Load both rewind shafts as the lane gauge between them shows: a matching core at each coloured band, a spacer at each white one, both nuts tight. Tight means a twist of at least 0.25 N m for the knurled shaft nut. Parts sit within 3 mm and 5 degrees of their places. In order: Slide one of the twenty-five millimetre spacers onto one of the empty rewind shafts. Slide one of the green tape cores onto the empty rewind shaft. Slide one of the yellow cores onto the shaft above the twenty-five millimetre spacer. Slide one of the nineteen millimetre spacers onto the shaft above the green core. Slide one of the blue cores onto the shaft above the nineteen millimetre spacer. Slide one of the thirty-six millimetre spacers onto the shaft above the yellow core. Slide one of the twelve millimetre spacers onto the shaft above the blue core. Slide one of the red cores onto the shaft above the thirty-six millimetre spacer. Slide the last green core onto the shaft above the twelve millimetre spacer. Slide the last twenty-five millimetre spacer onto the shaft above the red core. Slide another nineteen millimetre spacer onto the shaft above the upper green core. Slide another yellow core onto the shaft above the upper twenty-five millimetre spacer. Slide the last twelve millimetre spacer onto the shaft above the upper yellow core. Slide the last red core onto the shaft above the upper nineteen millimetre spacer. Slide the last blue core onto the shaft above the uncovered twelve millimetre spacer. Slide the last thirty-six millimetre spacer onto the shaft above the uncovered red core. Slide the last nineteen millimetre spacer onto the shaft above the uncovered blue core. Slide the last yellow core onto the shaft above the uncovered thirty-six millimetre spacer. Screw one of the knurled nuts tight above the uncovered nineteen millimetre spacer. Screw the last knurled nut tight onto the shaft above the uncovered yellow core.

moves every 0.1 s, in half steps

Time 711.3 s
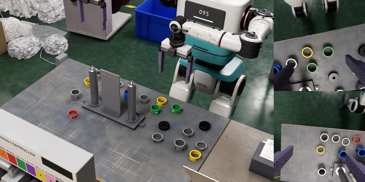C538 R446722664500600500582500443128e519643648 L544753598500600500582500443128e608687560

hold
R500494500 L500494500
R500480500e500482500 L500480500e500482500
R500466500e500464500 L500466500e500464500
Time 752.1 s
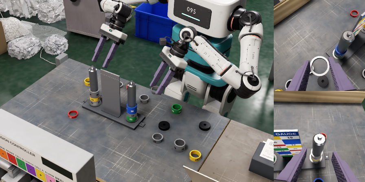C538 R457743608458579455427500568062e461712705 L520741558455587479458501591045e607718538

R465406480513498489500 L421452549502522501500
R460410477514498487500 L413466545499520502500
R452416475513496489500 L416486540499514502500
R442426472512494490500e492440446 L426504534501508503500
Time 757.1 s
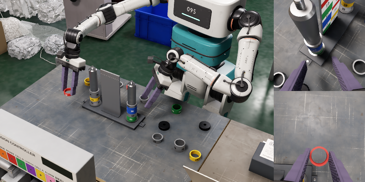C538 R423763586485596479419500559045e463709668 L513774578457590492483500599062e604729544

R513402523500488500500 L595524538503524481500
R525404522500478500500 L597522539502526479500e542502493
R538410522502476501500 L598528537501524480500
R552416522501480498500 L592534535499520484500
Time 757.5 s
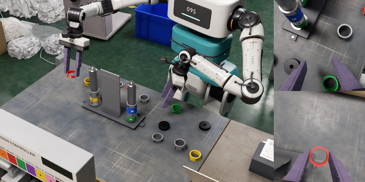C538 R430742591487596476411500547045e460702674 L535780586469595500501500600062e614729542

R565434522501486498500 L580540528500516487500
R575454521501492498500 L563542522500510491500
R574484523e495498527 L540534514500506496500
R564506524e493490535 L522522509
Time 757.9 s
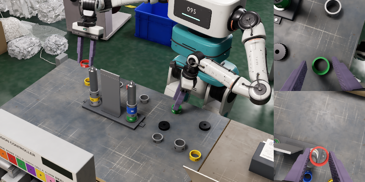C538 R444734595488596476409499542045e458700680 L547787590474596502508500600062e623731543

R546518520 L509512505
R528518512
R512512506
hold
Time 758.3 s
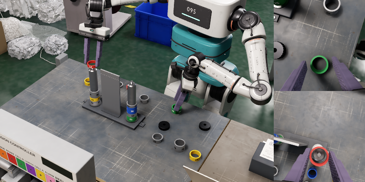C538 R451737599489596476409500542045e458700684 L548788591474597502508500600062e624731543

hold
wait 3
R499500497
hold
hold
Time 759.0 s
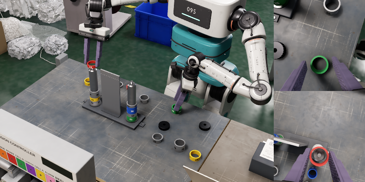C538 R451737598489597476409500542045e458700684 L548788590474597502508500600062e624731543

hold
R500514500 L501516498
R500528500 L502530496
R497534501 L501532498
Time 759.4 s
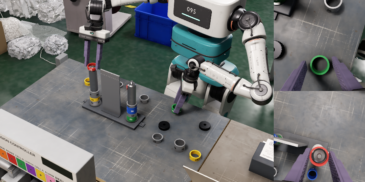C538 R450741598489597476409500542045e458701685 L548793590474597502508500600062e625732544

R499536502 L500524500500500500495
R500552500 L500514500
R500570500 L500506500
R500586500 L500502500500500500495
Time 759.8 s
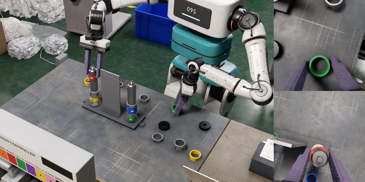C538 R450754598489597476409500542045e459706687 L548795590474597502508500600054e626733545

R500594500
R500582500 L500500500500500500495
R500560500500500500517
R500534500 L500500500500500500495
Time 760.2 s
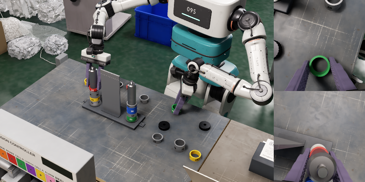C538 R450770598489597477409500542045e460713689 L548795590474597502508500600046e626733545

R498512499 L500498500
R500502500 L498486499500500500495
L494470499500498500500
R500500500 L484446496500498500495
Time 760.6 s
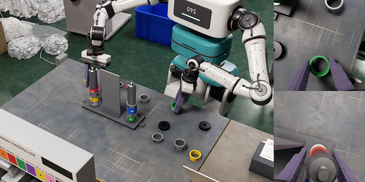C538 R450771598489597477409500542062e461714689 L547791590474597502507500600046e625732544

R501500503 L472426492500496500500
R505500512 L460418490
R515500523 L452414489500494500500
R535502536 L446414488500492500500
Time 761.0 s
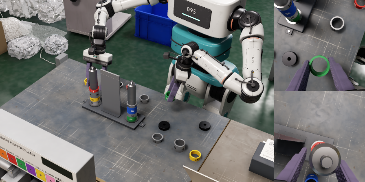C538 R452771601489597477409500542062e460714692 L539774588474596501504500600046e613726541

R557504543499500502500 L442416486500492500500e428470499
R576508535496502503500 L445416485500492500500e433452494
R590512522495506502500 L447416486500492500500e439428487
R596516507492510503500 L449414485500492500500e446414488
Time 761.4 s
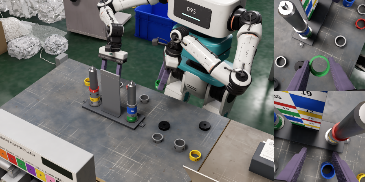C538 R471773609486595473411500545062e461716699 L525753584474597499497500600046e598715539

R593520494491510504500 L451412481500492500500e454420494
R591524489488510505500 L447418477499492502500e459428501
R591528489485512508500 L440428473499494502500e464426504
R590528491484512510500 L428444469500496500500
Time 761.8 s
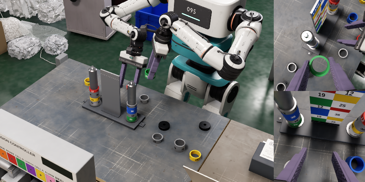C538 R491779606478591465415500553062e465725694 L512735579475597498492500600046e588697539

R587530493484510510500 L421464466500496500500
R576532497487506507500 L424494467
R564532499493504505500 L435516473
R543528500496504503500 L455522483498500504500
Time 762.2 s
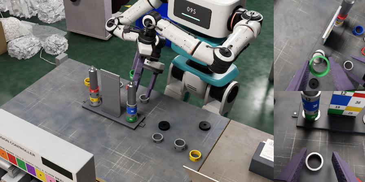C538 R507785606471587459418500557062e473736686 L497734573475597498491500600046e579693544

R524520501 L473520491
R511510501 L489512494
hold
L500502500
hold
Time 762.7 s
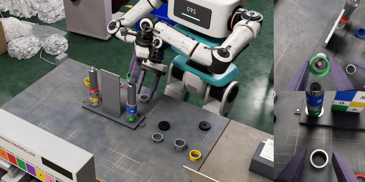C538 R509787606471587459418500557062e475739685 L495736572474597497491500600046e578694545

hold
hold
R499516502 L500514500
R498532504 L498528499
R499532502 L498534499
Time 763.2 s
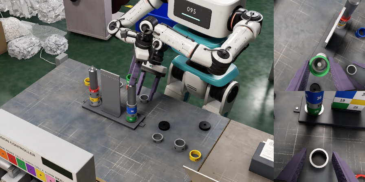C538 R509791606471587459418500557062e475740686 L495740572474597497491500600046e578696545

R502526501500500500495 L500534500
R502516501 L500546500
L500562500
L500578500
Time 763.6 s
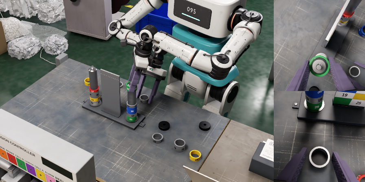C538 R509795606471587459418500557057e476740687 L495750572474597497491500600046e579702545

R500500500500500500495 L500584500
L500572500
R500500500500500500495 L500554500500500500516
L500530500
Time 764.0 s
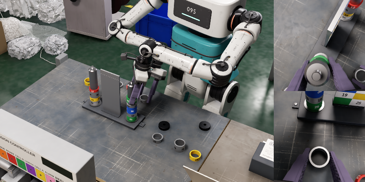C538 R509795606471587459418500557047e476740687 L495766572474597497491500600046e581709546

R498498499500500500495 L500512500
R497488501 L500502500
R491470500
R479448496
